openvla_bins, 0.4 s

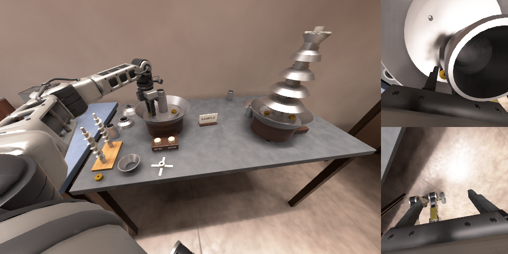R 445 137 169, 0 79 61, 85 32 -41, 110. L -196 -75 639, 1 79 61, 67 45 -59, 29. Base. Head 31 38. Camera 466, 0 -79 -61

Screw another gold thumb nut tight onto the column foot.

128 128 128 128 128 128 255 128 129 127 127 44 63 67 128 128 128 128 128
